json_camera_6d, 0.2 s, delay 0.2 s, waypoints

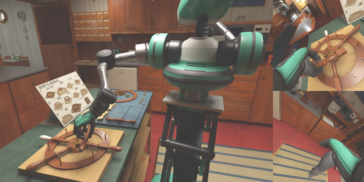R 551 -388 1314, 1 94 33, 42 -31 85, 96, tips 15 -12 123, 21 106 124, 4 106 125, -13 107 122, -28 104 102. L -224 199 726, 0 94 35, 100 -2 7, 14, tips 14 -33 124, 23 -62 125, 6 -63 125, -10 -43 55, -22 -41 51. Base. Camera 558, -2 -94 -34
{"right": {"position": [0.551, -0.388, 1.314], "rotation": [-0.905, -0.130, 0.405, 0.425, -0.308, 0.851], "gripper": 0.096, "thumb": [0.015, -0.012, 0.123], "index": [0.021, 0.106, 0.124], "middle": [0.004, 0.106, 0.125], "ring": [-0.013, 0.107, 0.122], "little": [-0.028, 0.104, 0.102]}, "left": {"position": [-0.224, 0.199, 0.726], "rotation": [-0.069, -0.353, 0.933, 0.998, -0.020, 0.066], "gripper": 0.014, "thumb": [0.014, -0.033, 0.124], "index": [0.023, -0.062, 0.125], "middle": [0.006, -0.063, 0.125], "ring": [-0.010, -0.043, 0.055], "little": [-0.022, -0.041, 0.051]}, "base": [0.000, 0.000, 0.000]}

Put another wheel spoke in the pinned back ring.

{"right": {"position": [0.551, -0.388, 1.314], "rotation": [-0.905, -0.130, 0.406, 0.426, -0.311, 0.850], "gripper": 0.096, "thumb": [0.015, -0.012, 0.123], "index": [0.021, 0.106, 0.124], "middle": [0.004, 0.106, 0.125], "ring": [-0.013, 0.107, 0.122], "little": [-0.028, 0.104, 0.102]}, "left": {"position": [-0.249, 0.245, 0.664], "rotation": [-0.282, -0.325, 0.902, 0.959, -0.085, 0.270], "gripper": 0.000, "thumb": [0.016, -0.050, 0.118], "index": [0.022, -0.052, 0.122], "middle": [0.006, -0.054, 0.121], "ring": [-0.010, -0.043, 0.056], "little": [-0.021, -0.042, 0.051]}, "base": [0.000, 0.000, 0.000]}
